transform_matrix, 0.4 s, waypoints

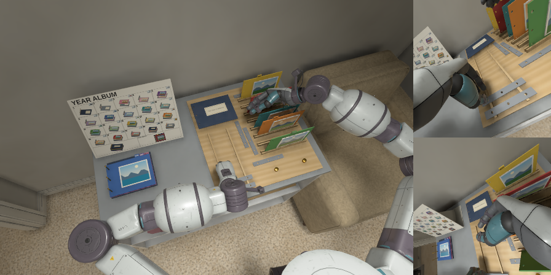R 821 -67 215, -22 90 -38, 76 -9 -65, 13, tips 21 41 154, 30 74 155, 6 74 155. L 599 96 60, 1 -1 -100, -100 -5 -1, 13, tips 22 -41 154, 30 -74 154, 6 -75 154. Base. Camera 320 239 1080, 43 -9 -90, -22 -98 0
right matrix: 0.614 0.759 -0.217 0.821 0.424 -0.086 0.901 -0.067 0.665 -0.646 -0.375 0.215; gripper: 0.013; thumb: 0.021 0.041 0.154; index: 0.030 0.074 0.155; middle: 0.006 0.074 0.155
left matrix: 0.054 -0.998 0.011 0.599 -0.999 -0.054 -0.005 0.096 0.006 -0.010 -1.000 0.060; gripper: 0.013; thumb: 0.022 -0.041 0.154; index: 0.030 -0.074 0.154; middle: 0.006 -0.075 0.154
base: 0.000 0.000 0.000

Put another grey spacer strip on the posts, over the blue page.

right matrix: 0.480 0.859 -0.178 0.832 0.407 -0.039 0.913 -0.164 0.777 -0.511 -0.368 0.244; index: 0.030 0.075 0.155
left matrix: 0.084 -0.996 0.008 0.593 -0.996 -0.084 -0.005 0.070 0.006 -0.007 -1.000 0.058; thumb: 0.022 -0.041 0.153; index: 0.030 -0.075 0.154; middle: 0.005 -0.075 0.155
